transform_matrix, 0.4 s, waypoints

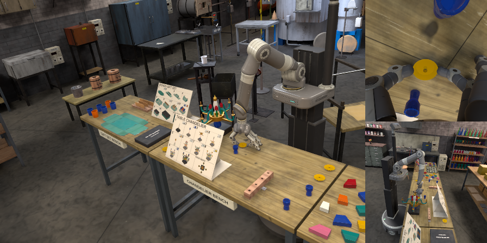R 425 -86 871, 0 0 -100, -57 82 0, 49, tips 0 -38 163, 30 110 168, 0 33 166, -30 110 168. Base. Camera 1508 1206 1958, -40 -79 -46, -85 51 -14
matrix: -0.821 -0.571 0.004 0.425 -0.571 0.821 0.002 -0.086 -0.005 0.000 -1.000 0.871; gripper: 0.049; thumb: 0.000 -0.038 0.163; index: 0.030 0.110 0.168; middle: 0.000 0.033 0.166; ring: -0.030 0.110 0.168
base: 0.000 0.000 0.000

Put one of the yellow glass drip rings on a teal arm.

matrix: -0.818 -0.575 0.003 0.424 -0.575 0.818 0.005 -0.087 -0.005 0.002 -1.000 0.899; gripper: 0.034; thumb: 0.000 -0.028 0.160; index: 0.030 0.098 0.175; middle: 0.000 0.021 0.161; ring: -0.030 0.097 0.175
